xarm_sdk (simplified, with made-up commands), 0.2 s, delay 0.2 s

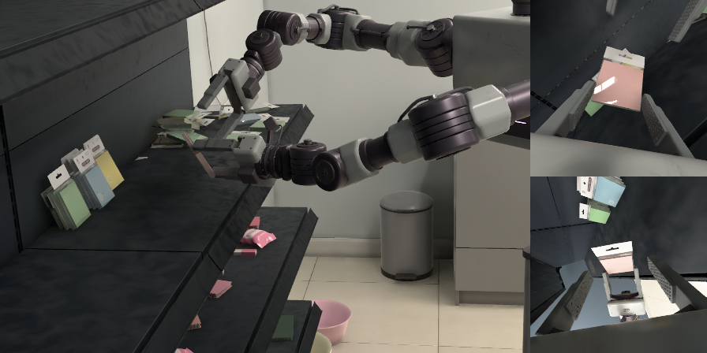R 545 -420 148, 80 27 -54, -46 -29 -84, 94. L 610 -337 96, 47 -88 -4, -54 -25 -80, 78. Camera 1451 1157 568, -52 -80 -29, -83 56 -6
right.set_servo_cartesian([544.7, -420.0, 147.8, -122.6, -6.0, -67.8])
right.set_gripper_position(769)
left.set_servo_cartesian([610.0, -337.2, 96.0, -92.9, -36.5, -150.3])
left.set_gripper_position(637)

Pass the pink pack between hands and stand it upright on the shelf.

right.set_servo_cartesian([542.7, -416.0, 153.2, -122.0, -0.7, -66.4])
left.set_servo_cartesian([604.9, -343.3, 98.8, -90.1, -32.5, -154.7])
left.set_gripper_position(564)
